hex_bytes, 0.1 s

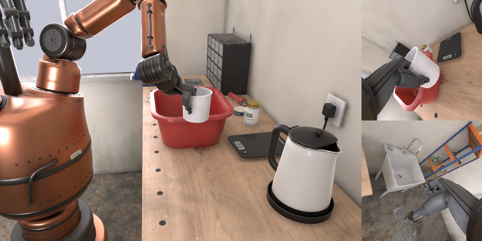R -236 57 409, 0 100 0, 61 0 -79, 81, tips 13 -10 103, 18 89 104, 3 90 105, -11 90 102. L 28 344 795, 13 98 17, -58 21 -79, 0, tips 14 -36 104, 18 -45 106, 5 -45 105, -10 -51 101. Camera 563, 0 43 90, 100 1 0

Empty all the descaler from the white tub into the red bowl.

80080080080080080000080080080080080080080080080080080080074071580A7F17D3779FFF800800800800800800800800800800800800
